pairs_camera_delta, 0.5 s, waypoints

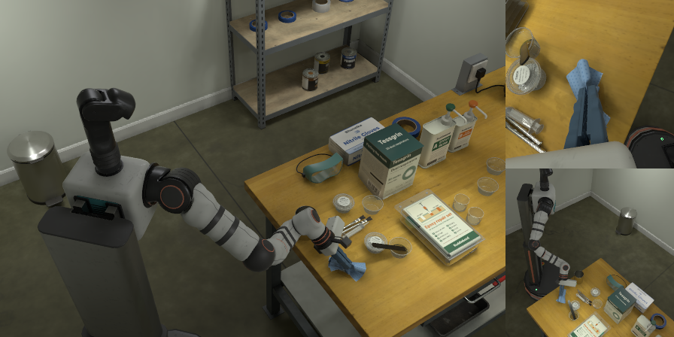R 293 298 1694, 63 68 37, -34 68 -66, 2. Camera 1458, -2 -70 -71

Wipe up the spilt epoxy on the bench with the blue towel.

position x=-10 y=+19 z=-35 rotation rx=-1.4 ry=+3.8 rz=-0.2 grip=-2
